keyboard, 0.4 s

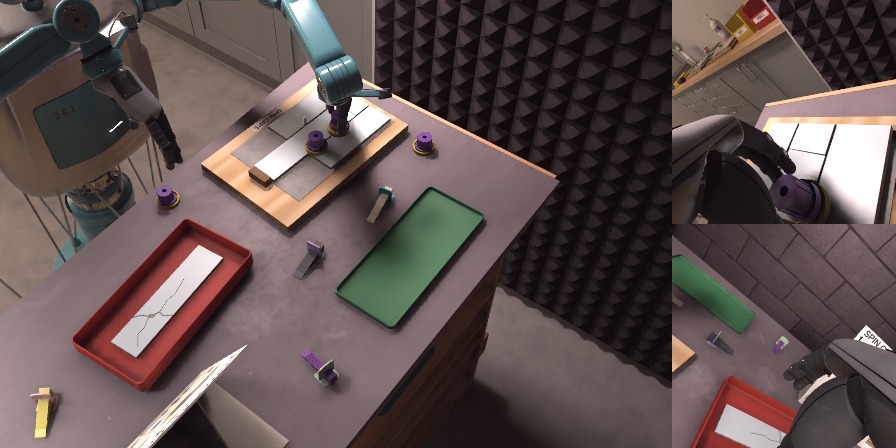R -333 880 871, 0 100 0, 69 0 -72, 96, tips 15 -12 123, 21 106 124, 4 106 125. L -32 1067 1110, 0 100 1, 20 1 -98, 48, tips 14 -13 124, 24 -76 126, 7 -76 125. Base. Camera 1130, -3 79 62, 100 3 0

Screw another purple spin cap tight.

L> d1 r6 thumb 0 -6 0 index 0 4 0 middle 0 3 0
